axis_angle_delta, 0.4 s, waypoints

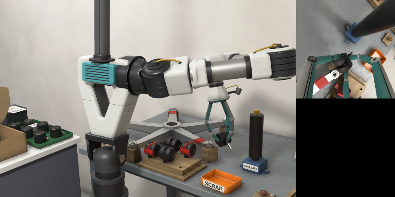R 345 -321 109, -11 -24 -96, -99 -3 13, 32, tips 0 -23 199, 15 9 198, -23 16 199. Base. Camera -1116 -919 727, 81 52 -28, 54 -84 -4

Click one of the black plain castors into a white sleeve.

position: 10.8 3.5 2.8; rotation: 0.43 -0.69 -0.59 22.0; gripper: 1.8; thumb: 0.0 2.2 -0.7; index: -2.2 -1.3 -0.9; middle: 2.9 -2.0 -1.2
base: 0.0 0.0 0.0
